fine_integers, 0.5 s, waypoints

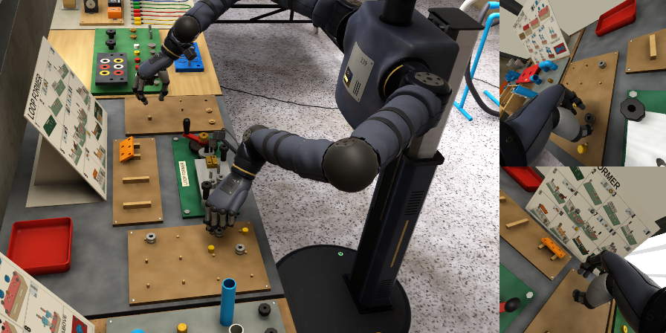R 621 -237 112, 0 0 -100, 99 16 0, 32, tips 15 24 124, 24 70 125, 7 71 125, -10 40 66, -21 39 60. L 501 229 35, 0 0 -100, -77 -64 0, 19, tips 15 -23 125, 15 -71 125, 6 -44 74, -10 -41 66, -21 -39 60. Base. Camera 685 1108 890, -21 -77 -60, -97 21 8
62146,-23692,11187,20308,23962,-26,3198,1474,2352,12416,2375,7040,12545,659,7061,12508,-984,4014,6595,-2139,3904,5952,50124,22906,3462,-28406,13394,4,1940,1537,-2282,12453,1522,-7050,12538,616,-4395,7414,-967,-4062,6586,-2104,-3900,5978,0,0,0

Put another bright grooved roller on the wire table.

62154,-23676,11179,20310,23963,-29,3223,1463,2363,12417,2454,7119,12510,655,7156,12566,-989,4011,6604,-2073,3924,5884,50100,22911,1626,-28415,13399,3,1939,1552,-2262,12452,1508,-7073,12535,607,-4394,7422,-970,-4068,6584,-2082,-3892,5983,4,0,3
